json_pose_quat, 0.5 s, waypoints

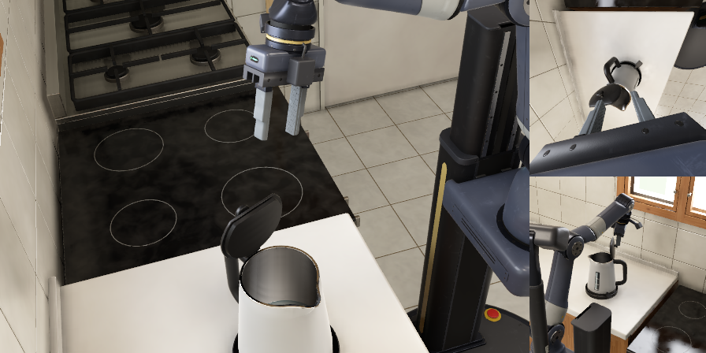R 47 -516 382, 22 -25 -94, -32 89 -31, 48. Camera 771 -703 922, -75 17 -64, 28 96 -7
{"arm": {"position": [0.047, -0.516, 0.382], "rotation": [0.085, -0.179, 0.969, -0.144], "gripper": 0.048}}

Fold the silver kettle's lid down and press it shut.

{"arm": {"position": [0.071, -0.604, 0.338], "rotation": [0.129, -0.272, 0.926, -0.230]}}
